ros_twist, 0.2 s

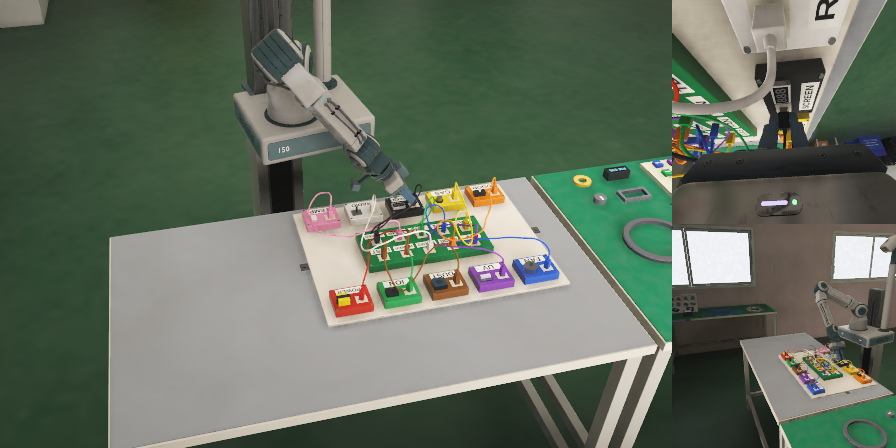R 423 212 59, 9 62 -78, -99 15 1, 15. Base. Camera 1853 -586 1241, -73 29 -62, 38 93 0

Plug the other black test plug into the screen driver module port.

twist: {linear: {x: 0.000, y: -0.002, z: -0.003}, angular: {x: 0.00, y: 0.00, z: 0.00}}
gripper: {position: 0.000}
cmd_vel: {linear: {x: 0.000, y: 0.000}, angular: {z: 0.00}}
